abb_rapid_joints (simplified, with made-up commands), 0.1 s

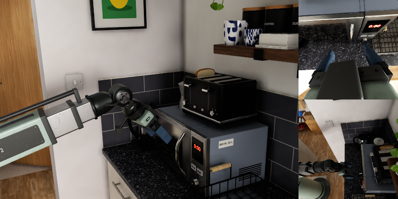R joints 83 105 67 29 1 -65 -7, 144 -710 209, 10 -63 -77, -97 -22 6, 94. Camera -796 -386 599, 93 -29 -25, -30 -95 -3
MoveAbsJ [82.7,104.8,66.7,29.2,0.9,-65.0,-6.9], v10, fine, tool0;
g_MoveTo 94.0;

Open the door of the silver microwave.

MoveAbsJ [82.4,102.9,60.1,22.7,-0.6,-60.6,-0.4], v300, fine, tool0;
